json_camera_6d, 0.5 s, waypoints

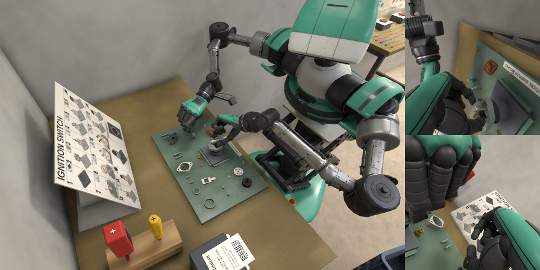R -61 -14 895, -45 84 31, -31 18 -94, 2, tips 17 34 107, 19 59 108, 6 44 74, -10 40 66, -21 39 60. L 54 16 874, -58 69 44, 34 70 -63, 15, tips 15 -26 125, 16 -68 125, 6 -43 74, -10 -40 66, -22 -39 60. Base. Camera 745, 0 -67 -74
{"right": {"position": [-0.061, -0.014, 0.895], "rotation": [0.839, 0.514, -0.179, -0.308, 0.176, -0.935], "gripper": 0.002, "thumb": [0.017, 0.034, 0.107], "index": [0.019, 0.059, 0.108], "middle": [0.006, 0.044, 0.074], "ring": [-0.010, 0.040, 0.066], "little": [-0.021, 0.039, 0.060]}, "left": {"position": [0.054, 0.016, 0.874], "rotation": [0.737, 0.216, 0.641, 0.345, 0.695, -0.631], "gripper": 0.015, "thumb": [0.015, -0.026, 0.125], "index": [0.016, -0.068, 0.125], "middle": [0.006, -0.043, 0.074], "ring": [-0.010, -0.040, 0.066], "little": [-0.022, -0.039, 0.060]}, "base": [0.000, 0.000, 0.000]}

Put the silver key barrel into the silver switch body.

{"right": {"position": [-0.061, -0.014, 0.895], "rotation": [0.839, 0.514, -0.179, -0.308, 0.176, -0.935], "gripper": 0.003, "thumb": [0.017, 0.034, 0.106], "index": [0.018, 0.059, 0.108], "middle": [0.006, 0.044, 0.075], "ring": [-0.010, 0.040, 0.066], "little": [-0.021, 0.039, 0.059]}, "left": {"position": [0.054, 0.016, 0.874], "rotation": [0.736, 0.216, 0.641, 0.345, 0.695, -0.631], "gripper": 0.000, "thumb": [0.016, -0.038, 0.123], "index": [0.016, -0.059, 0.124], "middle": [0.006, -0.044, 0.075], "ring": [-0.010, -0.040, 0.066], "little": [-0.022, -0.039, 0.060]}, "base": [0.000, 0.000, 0.000]}
